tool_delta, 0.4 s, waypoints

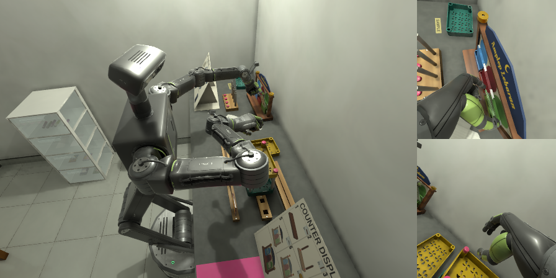R 155 645 716, 52 83 19, 78 -55 29, 39, tips 15 20 124, 23 74 125, 7 74 125, -10 40 66, -21 39 59. L 289 782 1213, 65 65 -40, 7 -57 -82, 54, tips 15 0 124, 15 -94 125, 6 -43 74, -10 -40 66, -21 -39 60. Base. Camera 925, -6 69 72, 100 8 0

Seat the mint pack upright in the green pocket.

R500500500500500500501t500500500r500500499l500500499 L500500504500500500499t500498500i500502500m500500500r500500500l500500500 B500500500
